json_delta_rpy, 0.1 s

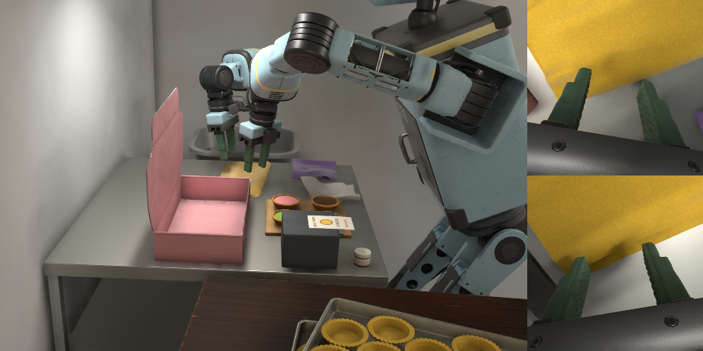R 564 -133 58, -16 5 -99, 33 94 -1, 51. L 485 -25 61, 11 -9 -99, -66 -75 0, 45. Base. Camera 458 1451 580, 0 -94 -35, -100 -1 3

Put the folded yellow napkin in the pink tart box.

{"right": {"position": {"x": 0.8, "y": 4.5, "z": -0.8}, "rotation": {"roll": 0.0, "pitch": 0.1, "yaw": 1.3}}, "left": {"position": {"x": -0.7, "y": -4.2, "z": -1.0}, "rotation": {"roll": -0.2, "pitch": -0.2, "yaw": 3.3}}}
